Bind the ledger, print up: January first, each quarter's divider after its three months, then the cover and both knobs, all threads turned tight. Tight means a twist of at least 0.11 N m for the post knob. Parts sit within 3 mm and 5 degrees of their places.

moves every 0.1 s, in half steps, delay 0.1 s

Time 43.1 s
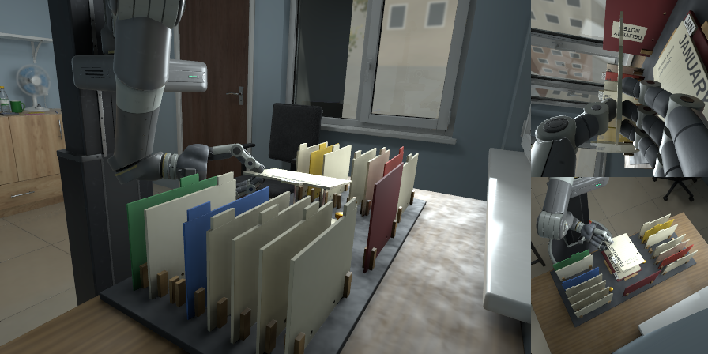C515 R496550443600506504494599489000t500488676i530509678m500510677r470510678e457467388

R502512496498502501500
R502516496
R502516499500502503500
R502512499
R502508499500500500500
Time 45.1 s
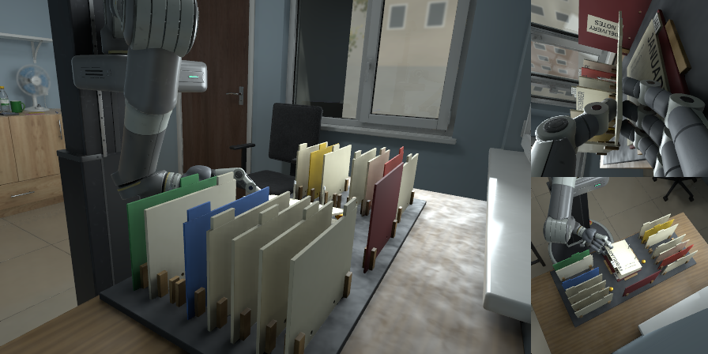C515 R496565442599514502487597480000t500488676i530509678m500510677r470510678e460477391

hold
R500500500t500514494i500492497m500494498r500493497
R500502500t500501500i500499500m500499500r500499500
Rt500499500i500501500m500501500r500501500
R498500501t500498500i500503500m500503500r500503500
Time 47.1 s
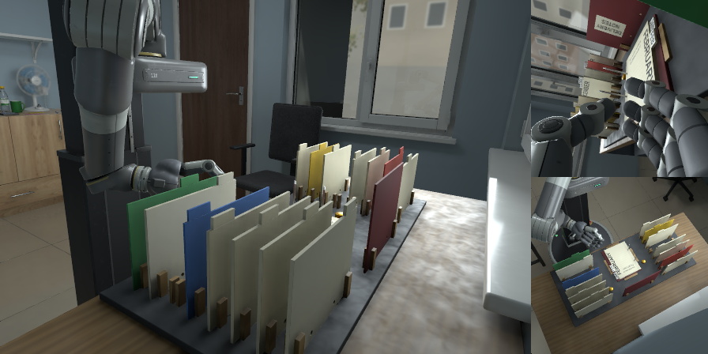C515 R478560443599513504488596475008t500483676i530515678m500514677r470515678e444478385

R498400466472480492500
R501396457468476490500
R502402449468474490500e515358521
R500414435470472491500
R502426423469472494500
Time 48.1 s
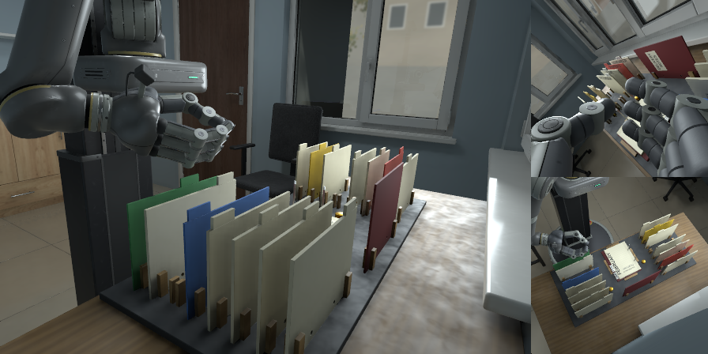C515 R479519401586518547527561426010t500482676i530516678m500515678r470515678e449417396

R524498376461470493500e499514493
R520506377461472493500e497530484
R520510380458472493500e495540478
R518518384458472493500e492548475
R513526388458472493500e490560472
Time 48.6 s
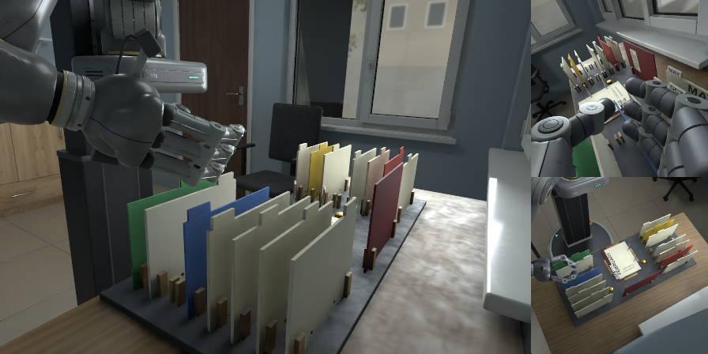C515 R484521370573533560551532420010t500482676i530516678m500515678r470515678e448422393

R511538397461472493500e491570474
R511550410461474493500e494578474
R513556427464476494500
R512558443469480494500
R511552460476484496500
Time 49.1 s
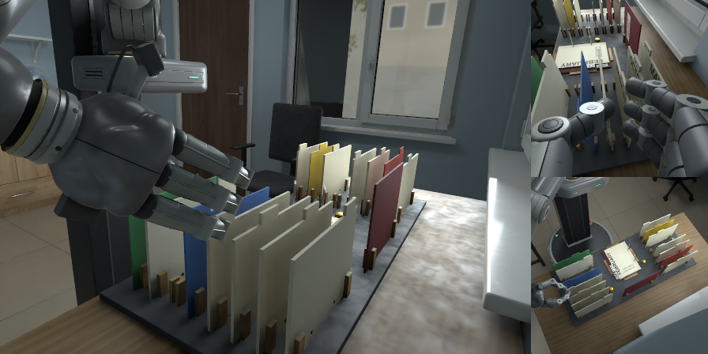C515 R487533345558551563573502431010t500482676i530516678m500515678r470515678e445442386

R511546475482488497500
R515536496490494498500
R517528512496498498500
R518522519
R515516518
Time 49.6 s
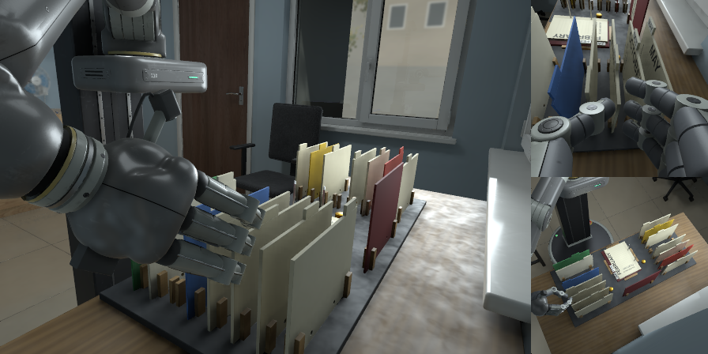C515 R491543343554556562578493438010t500482676i530516678m500515678r470515678e446454385

R509510511
Rt500499500
hold
hold
Rt500505500i500495500m500495500r500495500
R498500501t500505500
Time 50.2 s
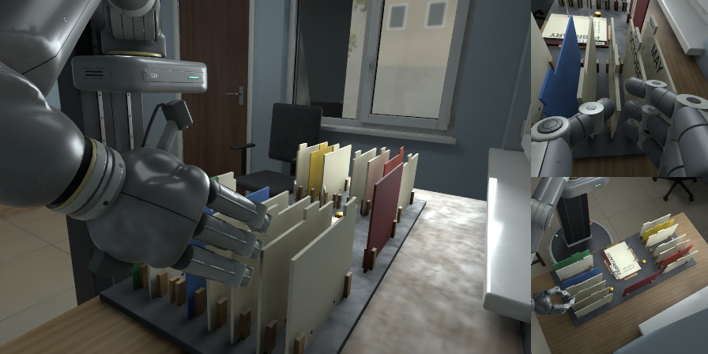C515 R492545344555557562578493438009t500482676i530515678m500515678r470515678e447453385

R500500503i500495500r500495500
R500500503t500505500i500495500m500495500r500494500
R498500501t500501500i500501500m500499500r500499500
R497500500t500504498i500499499m500497499r500498499
R493500495t500508496i500497498m500495497r500497498
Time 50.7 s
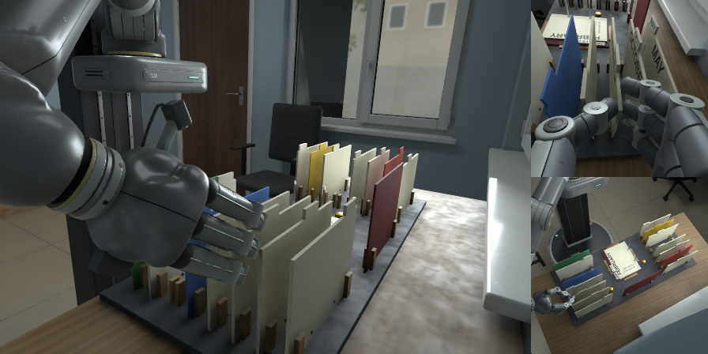C515 R492545345555557562578493438002t500486676i530510678m500512679r470509678e447452385

R491500489t500511495i500495498m500493497r500496498
R488498482t500509496
R487498477t500509496i500497499m500491497r500497499
R488500482
R493500488
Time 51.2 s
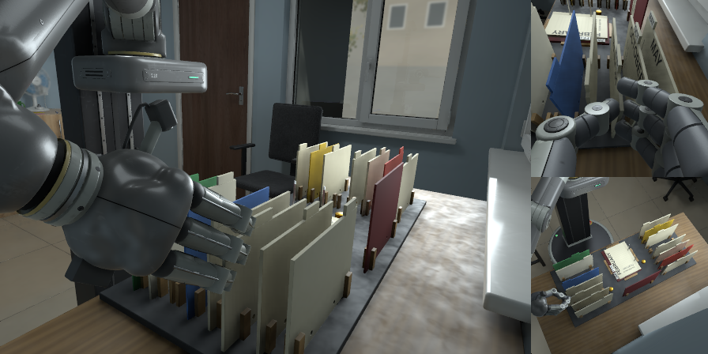C515 R489545340554557562578493438000t500489675i530505676m500512678r470506677e444458384

Rm500490496
hold
R499498498498500501500
hold
hold
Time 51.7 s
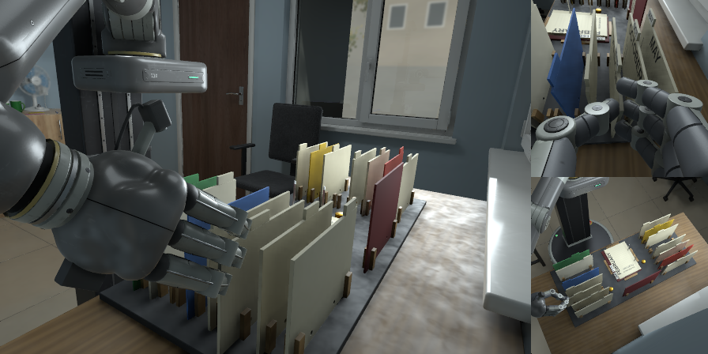C515 R488545339554557561578493438000t500489675i530505676m500512678r470505677e443458383

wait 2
Rt500507497m500491497
Rt500503499m500496499r500499500
R503498500t500499500m500501500r500501500
Rt500498500i500502500m500502500r500502500
R507500505500502500500t500497500i500504500m500503500r500504500
R508504509t500496499i500505500m500503499r500505500
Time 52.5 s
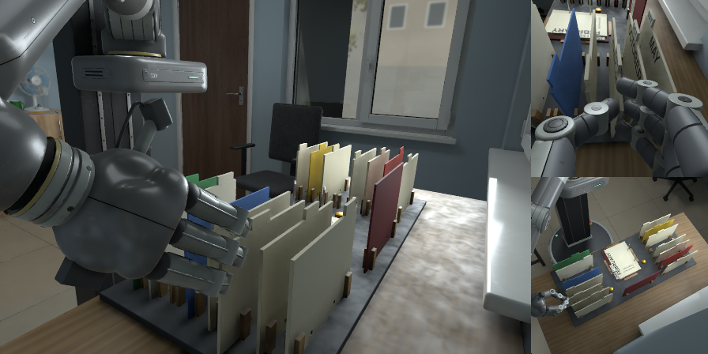C515 R489544339554557561578493438004t500487675i530506676m500514679r470506677e444457384

R506512511500502497500t500497500m500503500
R506522511500504497500m500501500r500503500
R505526512499506498500
R505522509497504497500r500501500
R502512506
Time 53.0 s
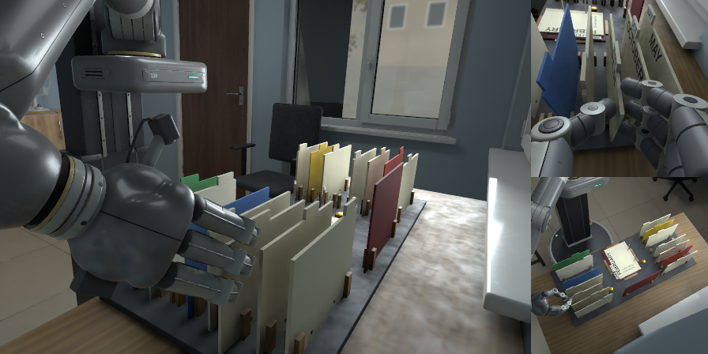C515 R490549342558556559575491435009t500484675i530510676m500517678r470511677e445456384

Rr500499500
Rt500501500
hold
Rt500499500i500501502m500495499r500499501
R501500502i500500502m500494499r500498501
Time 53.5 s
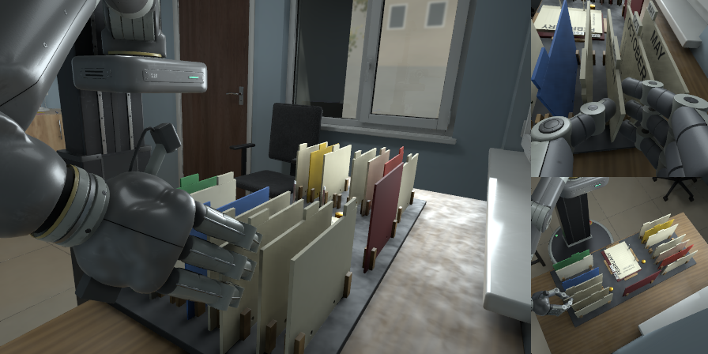C515 R490550342558556559575490435009t500484675i530511676m500516678r470511677e445456384

R501502502t500498501i500504502r500497501e509500505
R504502502m500496500r500496500
Rm500496500r500496500
Rr500501500
R497500500t500506498i500496499m500499499r500498499
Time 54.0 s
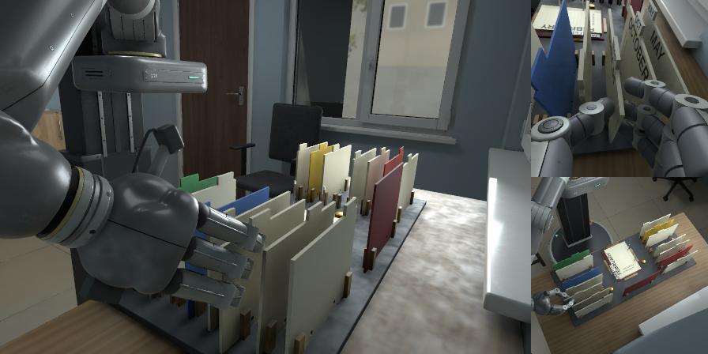C515 R491550343558556559575490435004t500482676i530514678m500509678r470508678e446457384

R496500498t500516493i500491497m500495497r500492496
R497498497t500525487i500486494m500489494r500486493
R499488498t500525487i500487495m500486494r500485493
R500476500m500486494r500484493
R500458500
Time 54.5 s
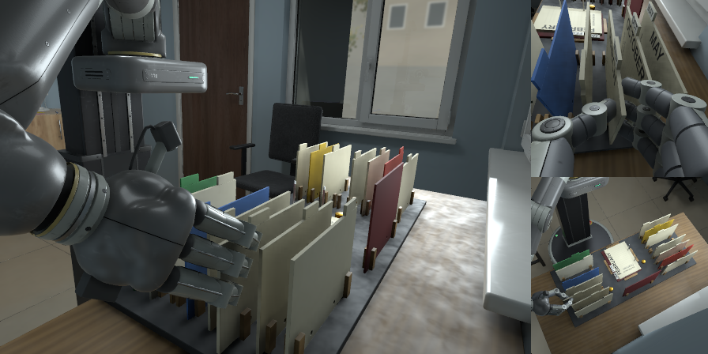C515 R491548342558556558575490435000t500486674i530509677m500508677r470508677e446455384

R500444500
R500444503503500500500
R500452510507500499500
R502452522515502496500
R506446532523502494500i500488494r500487494
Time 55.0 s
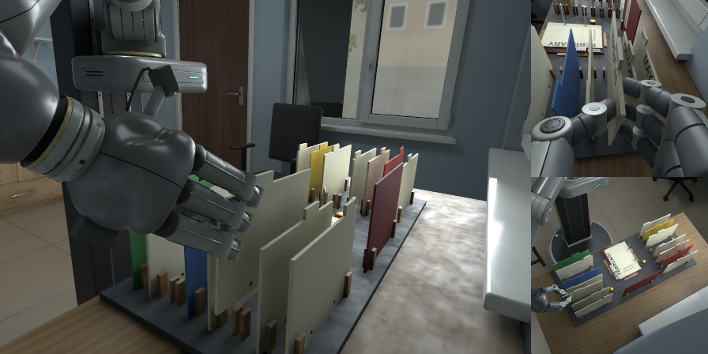C515 R491534345559553560574492434000t500486674i530509677m500508677r470507677e446444386

R511440545533504493500
R523438553539510494500
R537442557541516497500e513466513
R546448558543522498500e527462520
R546460558541526502500
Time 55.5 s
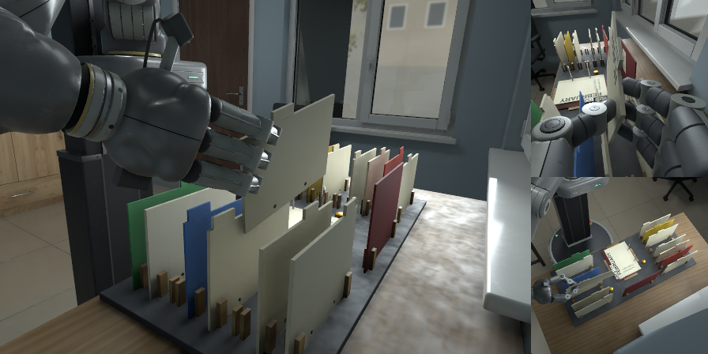C515 R497519357568531567567511427000t500486674i530509677m500508677r470507677e446436388

R541472559541528505500
R528482562538528508500
R514492567536526509500
R500500578538524508500
R486508590540524511500e519476520
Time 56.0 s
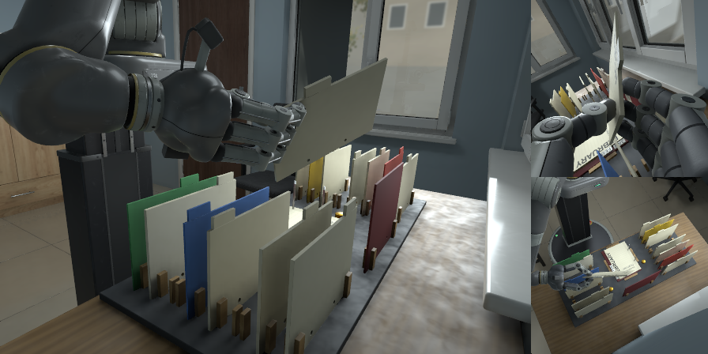C515 R506513375583514554544543421000t500486674i530509677m500508677r470507677e455424395

R475514601541524512500e519480520
R473518608543524511500e513490513
R475522614543524511500e514500507
R479524616543524511500e518510503
R486530615541526512500
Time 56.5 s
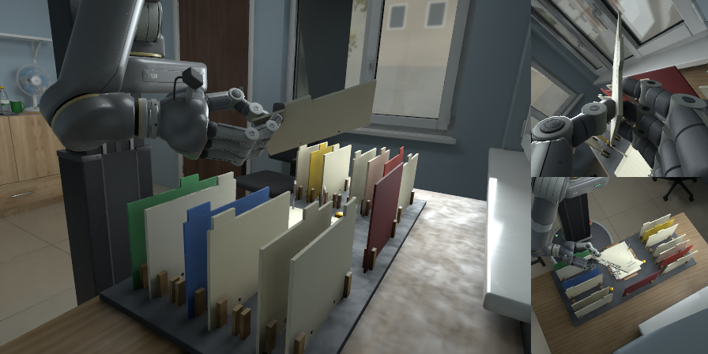C515 R500518403593507535519576437000t500486675i530509677m500508677r470507677e460420400

R492538613541526512500
R494550609542526510500
R492558600542524507500
R489568587538522505500e494622461
R486574574534520503500e486636465
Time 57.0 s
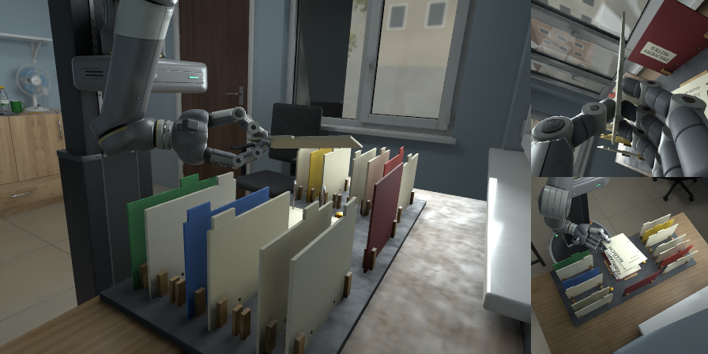C515 R497531433599506513498595470000t500486675i530509677m500508677r470507677e464436395

R488572554525514502500e482622476
R491568536518508503500
R494552518510504502500
R498536507
R498518501
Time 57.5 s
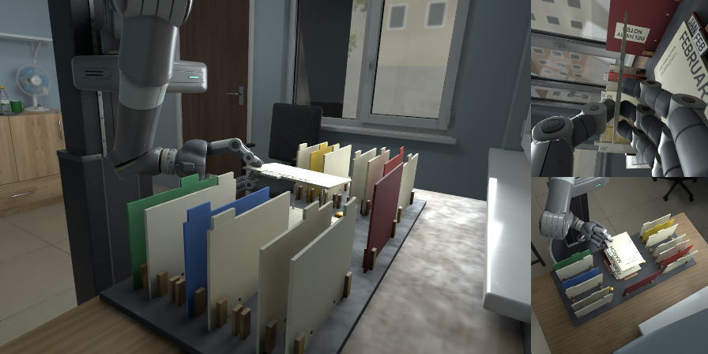C515 R495548443600507503494599489000t500486675i530509677m500508677r470507677e459466389

hold
hold
R502506499499500498500
R503516497497500497500
R505518496496500495500
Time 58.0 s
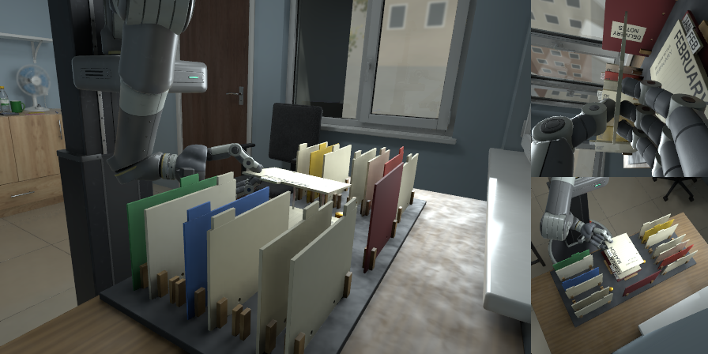C515 R495552443600506503494599487000t500486675i530509677m500508677r470507677e459470389

R503518495495502497500
R502514496
R500510497
R501506502
R501504504t500523488i500487494r500488495
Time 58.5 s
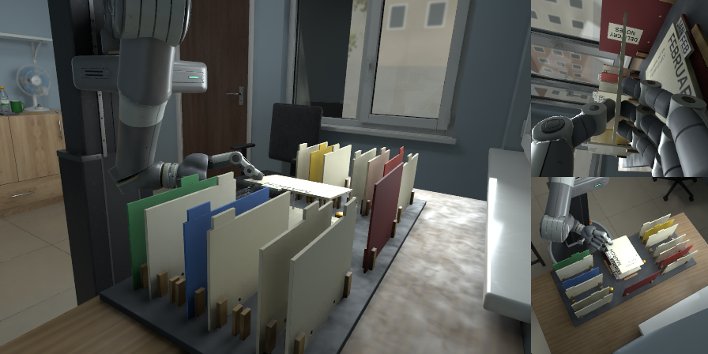C515 R496555442600505502496599485000t500486675i530509677m500508677r470507677e458474389

R498504504
R497504503
R497504500
R497506497
R500516497496500501500
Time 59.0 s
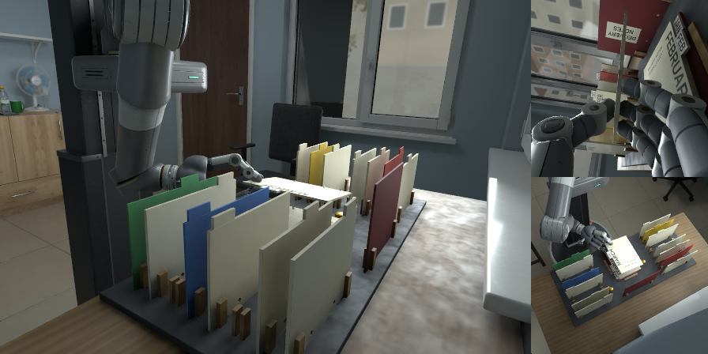C515 R495556443600505502495599485000t500485675i530509676m500508677r470507677e457475389

R501528502491500505500
R503534503488500507500e523516512
R503532503488500507500
R501518502
R498504501498500501500
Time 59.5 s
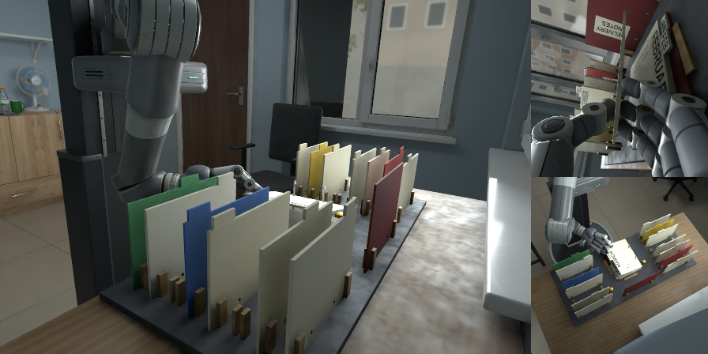C515 R496564443600510502491597477000t500485675i530509676m500508677r470507677e461479392

R500500500
hold
Rt500518492i500490496m500490496r500491496
R500500500t500506498i500497499m500497499r500497499
R500502500t500499500i500501500m500501500r500501500
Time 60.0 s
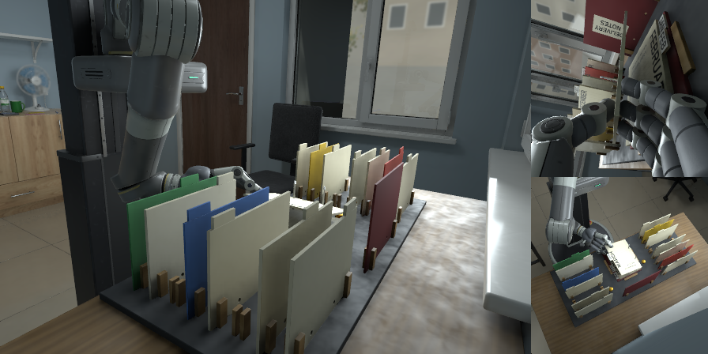C515 R496564443599510502490597477000t500485675i530509677m500508677r470507677e461479392

R498502501t500498500i500502500m500502500r500502500
Ri500502500m500502500r500503500
R497498503t500499499
R496498501
R490500503
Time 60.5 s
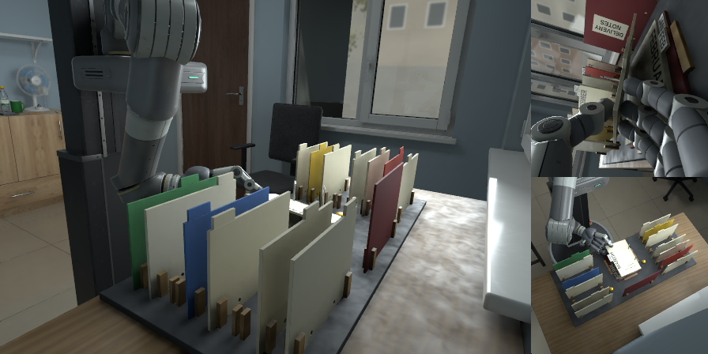C515 R495564443599510502490597477005t500483675i530512677m500511677r470510677e461480392

R482500510t500501500i500499499
R475500513t500502500
R470500514
R470504514i500499499
R475508510
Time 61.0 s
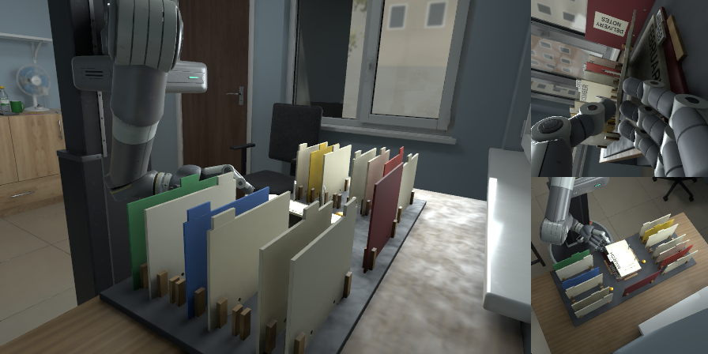C515 R488565447599510501490597477003t500484675i530512677m500511677r470510677e453484389

R474510500
R470508491
R473498489498498501500
R483486488496496501500i500500501m500503500r500503500
R501480492491490502500t500499500i500502501m500504500r500505500e524466501
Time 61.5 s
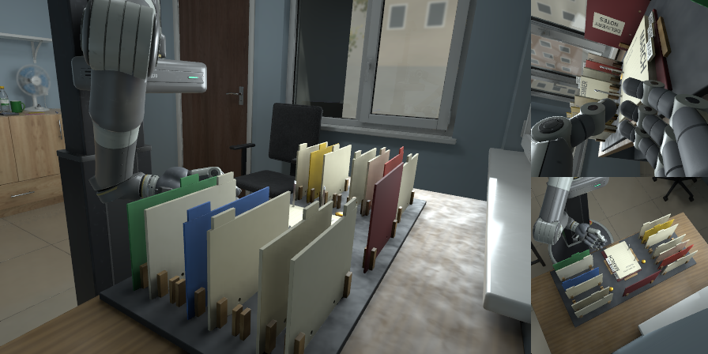C515 R482565445599511503490596475003t500484675i530512676m500511677r470511677e447484387

R517474496485486504500t500498501i500503502m500504501r500505501e548452507
R533468496478480505500i500503501m500503501e572430515
R544460497473474505500e591412528
R556454498468470506500
R566452498465468508500i500501500
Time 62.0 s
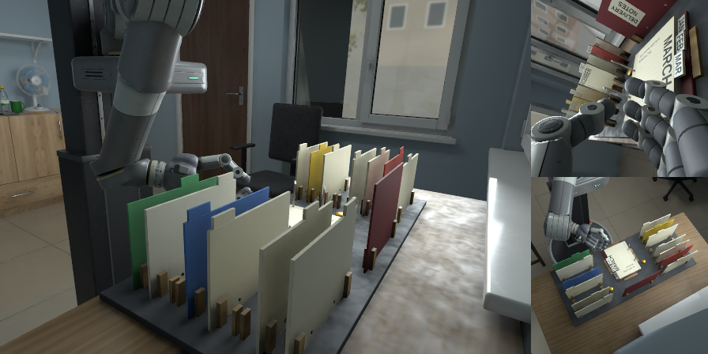C515 R489557444597517518493589456009t500483676i530515678m500515678r470515678e462468391

R572452500464466507500
R574452501464466507500e587376599
R572456500464468507500e566378601
R574458498464468507500
R578460500464468507500
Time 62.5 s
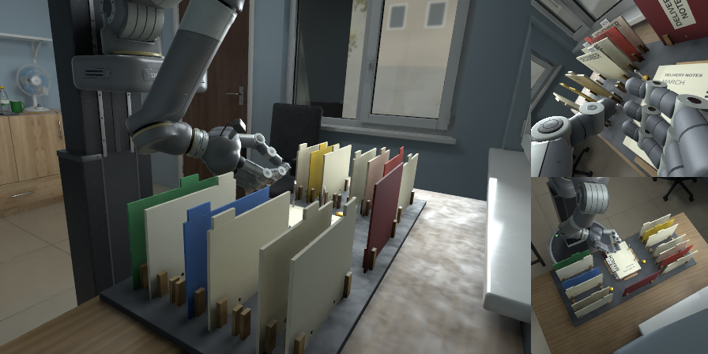C515 R511543444584535541508566426009t500483676i530516678m500515678r470515678e492428422

R583462504464466507500
R583466504463466505500
R583470504461466506500
R583476506462466508500
R583478509462466508500e502464610
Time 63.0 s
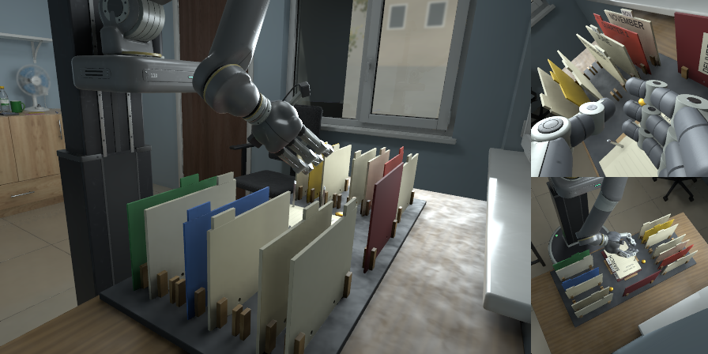C515 R534535446565557550533538414009t500483676i530516678m500515678r470515678e498409456

R580482509461466506500
R581486511461468506500
R580492512460468508500
R578496516460468508500
R574502517461468506500
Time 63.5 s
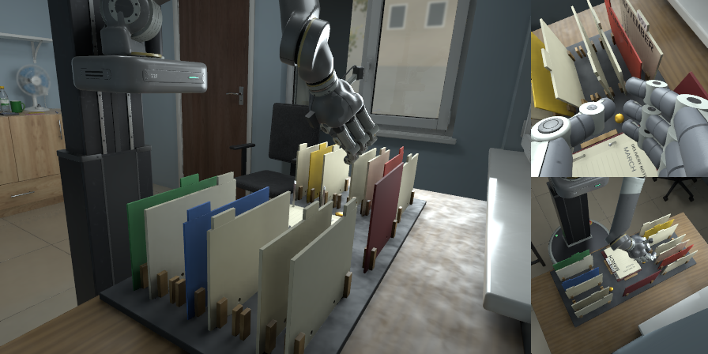C515 R554532448547576545557513419009t500483676i530516678m500515678r470515678e498405476

R568506516461468506500e509522573
R560508516464472507500e511528569
R552512516468474506500
R539516512474480503500
R529516510480486504500
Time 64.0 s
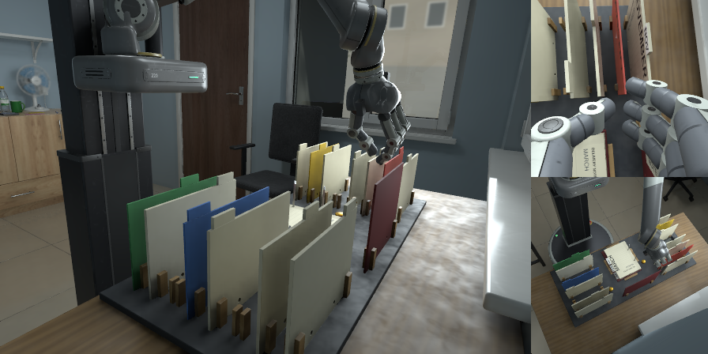C515 R571535453531591528577493437009t500483676i530516678m500515678r470515678e501411494

R522522511487490503500
R516532510
R511534507499500498500
R508528504499500498500
R504516505
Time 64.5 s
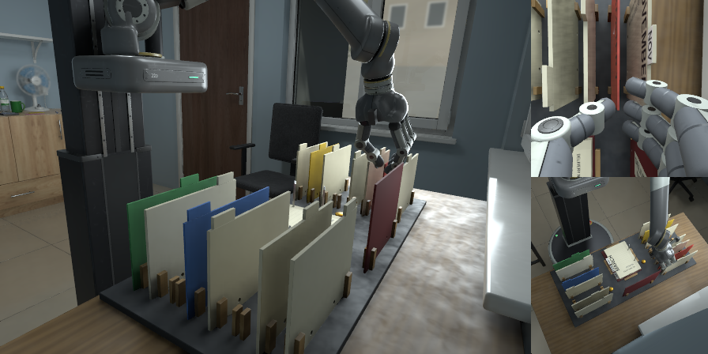C515 R576543455528593522581489443009t500483676i530516678m500515678r470515678e504419499

hold
R500500500
hold
hold
R497500500t500502500i500498500m500498500r500497500
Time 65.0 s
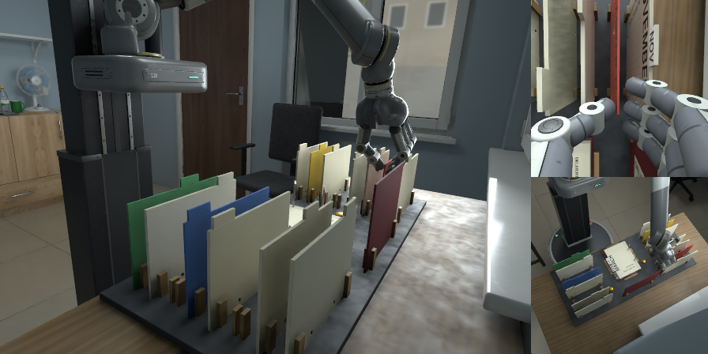C515 R576544455529593522581489443009t500483676i530516678m500515678r470515678e504419499

R496502501t500504500i500496500m500495500r500495500
Rt500505500r500495500
Rt500504500i500496500m500495500r500495500
R498500501t500504500i500496500m500495500r500495500
R496500498t500499500i500496500m500499500
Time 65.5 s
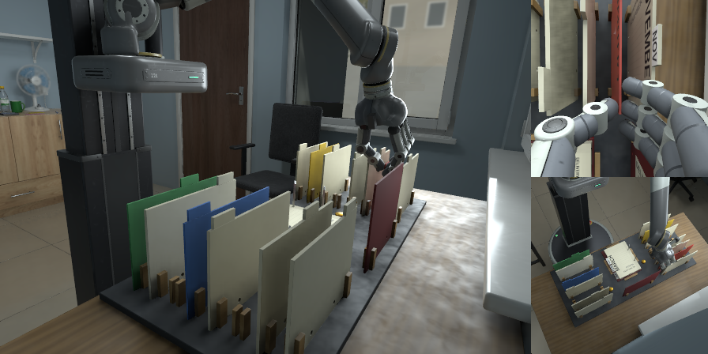C515 R576544456529593522581489443001t500487676i530511678m500511678r470510678e504419499

R495500494t500501500i500499500r500499500
R491498486t500505498i500499499m500497498r500499499
R488498482t500510496i500498499m500495498r500497498e501500494
R485498479t500512495i500496498m500493498r500495498
R488500482i500495498m500493497r500496498
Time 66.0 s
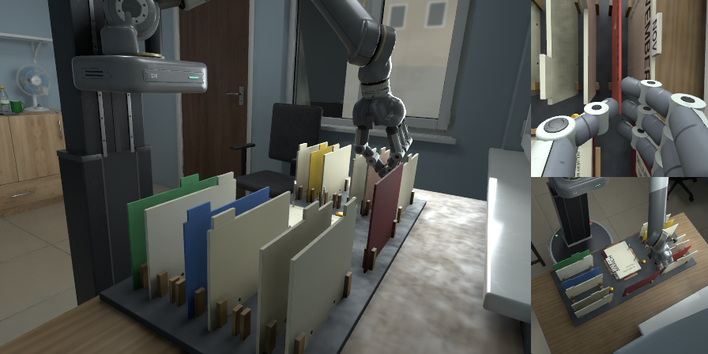C515 R573544452529593522581489443000t500488675i530510678m500510678r470506677e504418498

R493500488m500492497r500497499
R496500493i500494498
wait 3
Rt500505498i500497499m500496499
R500498500t500501500i500500499m500499500
Rt500498500i500502500m500501500r500502500
Rt500497500i500503500m500503500r500503500
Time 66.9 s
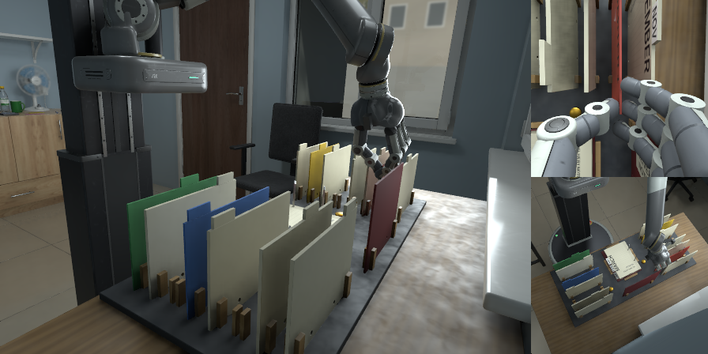C515 R572544450529593522581489442000t500488676i530510678m500511679r470502676e504418496

Rt500496499i500504500m500504499r500505500
Rt500495500i500504500m500505499r500509501
Rm500503500r500509502
Rr500508502
R500500500502500499500
